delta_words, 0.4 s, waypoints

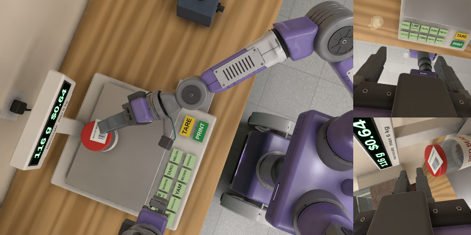R -165 721 57, -90 29 -31, 27 96 10, 18. L -54 642 -151, 0 100 0, 35 0 94, 94. Camera 991, 0 99 11, 100 0 0

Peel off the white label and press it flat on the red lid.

R right 48 up 20 away 17 tipaway 0 L right 0
